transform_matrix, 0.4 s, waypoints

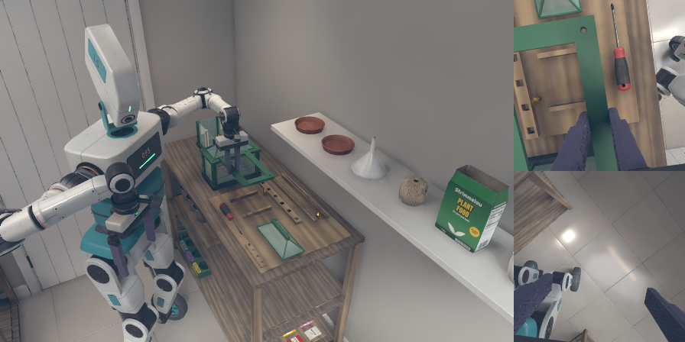R 320 -349 342, 0 0 -100, 0 -100 0, 128. L 333 331 193, 1 -3 -100, -70 -72 1, 27. Base. Camera 888 -999 1159, -26 79 -56, 95 32 0
right matrix: 1.000 0.000 0.000 0.320 0.000 -1.000 -0.001 -0.349 0.000 0.001 -1.000 0.342; gripper: 0.128
left matrix: 0.718 -0.696 0.012 0.333 -0.695 -0.718 -0.030 0.331 0.030 0.013 -0.999 0.193; gripper: 0.027
base: 0.000 0.000 0.000

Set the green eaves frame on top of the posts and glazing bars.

right matrix: 1.000 0.000 0.000 0.320 0.000 -1.000 0.000 -0.349 0.000 0.000 -1.000 0.342
left matrix: 0.711 -0.703 0.022 0.273 -0.701 -0.711 -0.046 0.399 0.048 0.017 -0.999 0.300; gripper: 0.000
